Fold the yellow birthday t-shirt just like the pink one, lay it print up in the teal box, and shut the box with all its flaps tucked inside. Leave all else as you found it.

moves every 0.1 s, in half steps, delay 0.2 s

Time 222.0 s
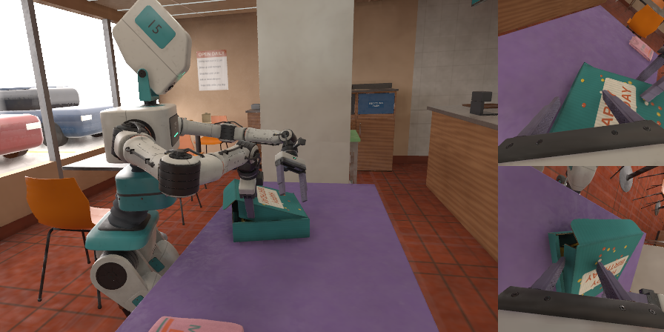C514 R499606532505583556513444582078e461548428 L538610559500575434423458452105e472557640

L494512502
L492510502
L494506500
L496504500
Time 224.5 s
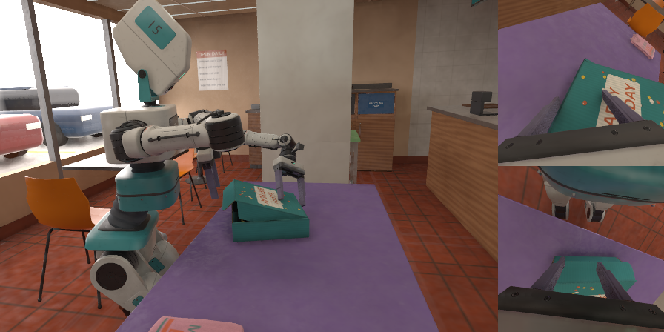C514 R466595543513598516498484599077e486529462 L536614559500575434423458452105e471558641

R495532534484496494500
R496530518492498498500
R500530506498498500500
R504534502
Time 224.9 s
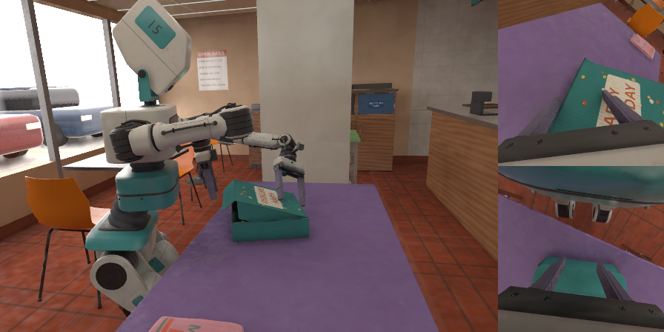C514 R463602554517598502494499600077e490527489 L536614559500575434423458452105e471558641

R506536502
R510536500
R512534498
R508522498
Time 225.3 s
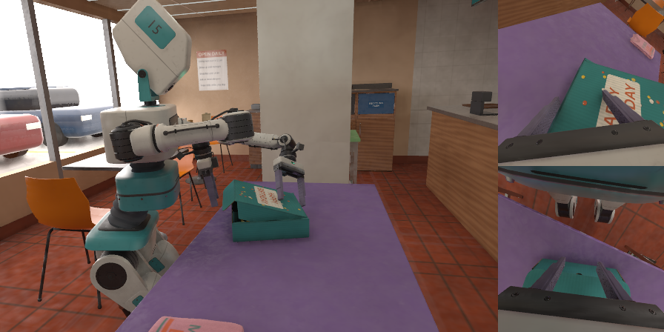C514 R464611555517599501493500600077e491533491 L536614559500575434423458452105e471558641

hold
hold
hold
R506500500
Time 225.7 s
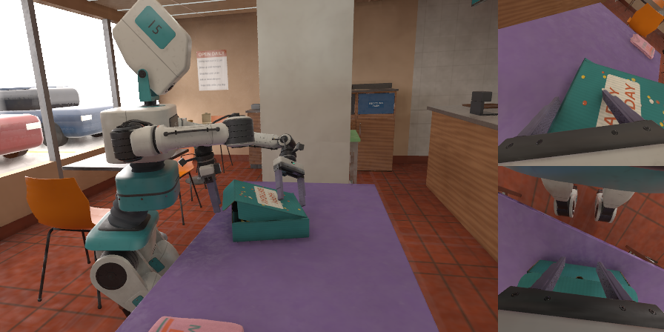C514 R465615555517599501493500600077e491534491 L536614559500575434423458452105e471558641

R512500502
R518500502
R522500502
R524500502
R526500502
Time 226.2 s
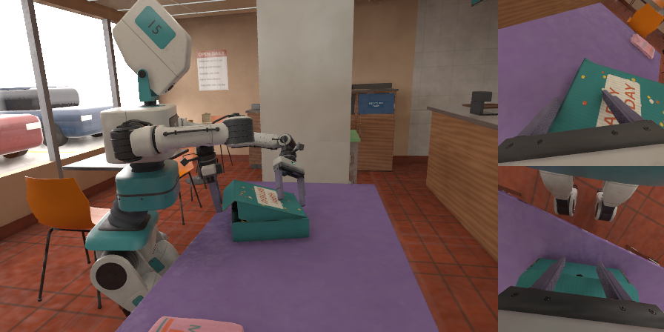C514 R468615555517599501493500600077e491534489 L536614559500575434423458452105e471558641

R526500502
R526500502
R526500502
R526498502
